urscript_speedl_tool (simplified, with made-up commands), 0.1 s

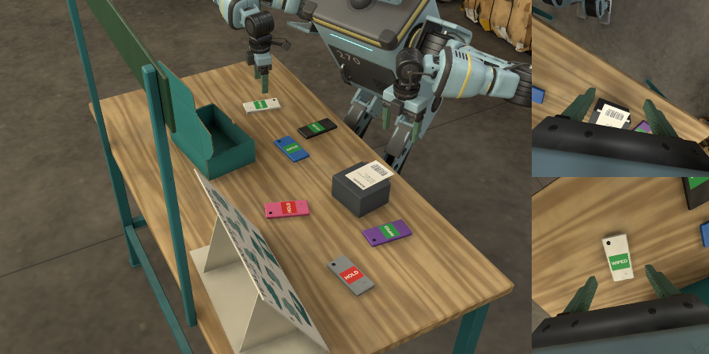R -44 1072 1761, -1 100 0, 26 0 -97, 84. L 346 1016 1394, 0 100 0, 72 0 -70, 84. Base. Camera 1172, -2 64 77, 100 3 0

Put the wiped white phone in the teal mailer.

right: speedl(in_tool([-0.004, -0.008, 0.201, -0.05, -0.07, 0.09]), a=5)
right: rq_move(67)
left: speedl(in_tool([0.000, 0.000, 0.000, 0.00, 0.00, 0.00]), a=5)
left: rq_move(60)
set_base([0.000, 0.000, 0.00])
